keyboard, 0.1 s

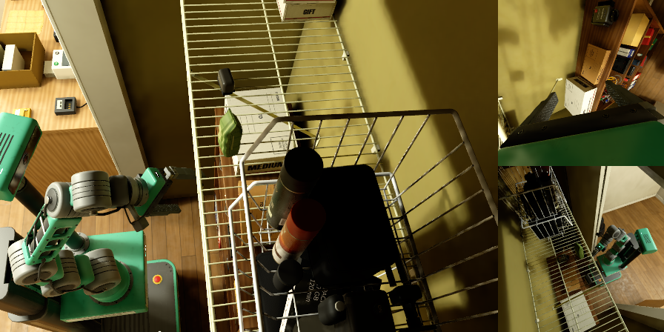R -75 946 410, 67 67 31, -51 73 -46, 110. Camera 2413, 8 89 46, 100 -8 0

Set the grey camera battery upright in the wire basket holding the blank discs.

> a5 r10 w6 k4 q5 l3
